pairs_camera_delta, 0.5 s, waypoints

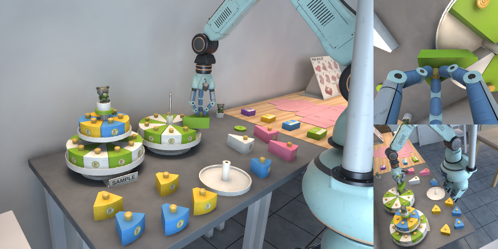R 56 -51 1094, -4 94 34, -89 -19 41, 11, tips 0 -14 146, 12 7 145, -12 7 146. Base. Camera 455, 5 -94 -34

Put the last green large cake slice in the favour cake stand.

position x=-25 y=+9 z=-4 rotation rx=+0.1 ry=-0.8 rz=+0.1 grip=-11 thumb thumb_x=+0 thumb_y=+9 thumb_z=-4 index index_x=-12 index_y=-6 index_z=-6 middle middle_x=+12 middle_y=-7 middle_z=-7 | base forward=+0 left=+0 turn_left=+0.0
